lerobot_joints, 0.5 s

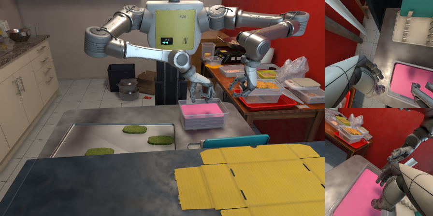R joints 78 37 -88 122 66 -41 16, 469 92 126, 0 0 -100, -2 100 0, 46, tips 14 20 134, 26 82 135, 7 82 135, -11 43 71. L joints 58 76 -63 131 94 -82 119, 462 246 163, -47 -55 -69, -39 -58 72, 16, tips 16 -35 135, 26 -67 135, 7 -67 136, -11 -44 71. Torso joints 842. Base. Camera 1420 -132 614, -87 4 -48, 5 100 -1
{"right_j1.pos": 77.5, "right_j2.pos": 37.1, "right_j3.pos": -87.8, "right_j4.pos": 121.8, "right_j5.pos": 65.6, "right_j6.pos": -41.1, "right_j7.pos": 15.8, "right_grip.pos": 45, "right_thumb_x.pos": 13.5, "right_thumb_y.pos": 19.8, "right_thumb_z.pos": 134.2, "right_index_x.pos": 25.7, "right_index_y.pos": 82.2, "right_index_z.pos": 135.2, "right_middle_x.pos": 7.1, "right_middle_y.pos": 82.4, "right_middle_z.pos": 135.2, "right_ring_x.pos": -10.6, "right_ring_y.pos": 43.4, "right_ring_z.pos": 71.5, "left_j1.pos": 58.5, "left_j2.pos": 76.4, "left_j3.pos": -62.7, "left_j4.pos": 131.1, "left_j5.pos": 93.7, "left_j6.pos": -82.4, "left_j7.pos": 119.0, "left_grip.pos": 16, "left_thumb_x.pos": 15.9, "left_thumb_y.pos": -34.7, "left_thumb_z.pos": 134.6, "left_index_x.pos": 25.7, "left_index_y.pos": -66.7, "left_index_z.pos": 135.5, "left_middle_x.pos": 6.9, "left_middle_y.pos": -67.2, "left_middle_z.pos": 135.7, "left_ring_x.pos": -10.8, "left_ring_y.pos": -43.6, "left_ring_z.pos": 70.9, "t1.pos": 841.6, "forward.pos": 0.0, "left.pos": 0.0, "turn_left.pos": 0.0}

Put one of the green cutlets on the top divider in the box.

{"right_j1.pos": 69.2, "right_j2.pos": 41.5, "right_j3.pos": -84.3, "right_j4.pos": 124.1, "right_j5.pos": 48.8, "right_j6.pos": -48.5, "right_j7.pos": 35.8, "right_grip.pos": 74, "right_thumb_x.pos": 10.8, "right_thumb_y.pos": 4.4, "right_thumb_z.pos": 134.2, "right_index_x.pos": 25.7, "right_index_y.pos": 97.0, "right_index_z.pos": 135.3, "right_middle_x.pos": 7.1, "right_middle_y.pos": 97.0, "right_middle_z.pos": 135.3, "right_ring_x.pos": -10.6, "right_ring_y.pos": 43.5, "right_ring_z.pos": 71.5, "left_j1.pos": 58.4, "left_j2.pos": 76.4, "left_j3.pos": -62.7, "left_j4.pos": 131.1, "left_j5.pos": 93.7, "left_j6.pos": -82.4, "left_j7.pos": 118.9, "left_grip.pos": 16, "left_thumb_x.pos": 16.3, "left_thumb_y.pos": -34.7, "left_thumb_z.pos": 134.7, "left_index_x.pos": 25.6, "left_index_y.pos": -66.8, "left_index_z.pos": 135.5, "left_middle_x.pos": 7.5, "left_middle_y.pos": -67.3, "left_middle_z.pos": 135.7, "left_ring_x.pos": -10.8, "left_ring_y.pos": -43.6, "left_ring_z.pos": 70.7, "t1.pos": 841.6, "forward.pos": -0.1, "left.pos": -0.2, "turn_left.pos": 0.0}
